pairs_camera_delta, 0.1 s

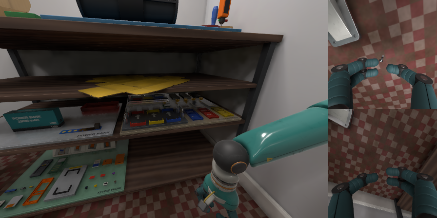R 154 325 348, 1 93 38, -60 -30 74, 15, tips 0 -17 129, 12 15 130, -12 16 130. L -216 577 195, 2 92 40, -99 -3 11, 15, tips 0 17 130, 12 -15 130, -12 -15 130. Base. Head -9 23. Camera 702, 0 -92 -39

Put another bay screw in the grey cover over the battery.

R: position x=+0 y=+0 z=+0 grip=-1 thumb thumb_x=+0 thumb_y=+0 thumb_z=+0 index index_x=+0 index_y=+0 index_z=+0 middle middle_x=+0 middle_y=+0 middle_z=+0 | L: position x=+0 y=+0 z=-1 rotation rx=+0.0 ry=-0.1 rz=+0.0 grip=-1 thumb thumb_x=+0 thumb_y=+1 thumb_z=+0 index index_x=+0 index_y=+0 index_z=+0 middle middle_x=+0 middle_y=+0 middle_z=+0 | base forward=+0 left=+0 turn_left=+0.0
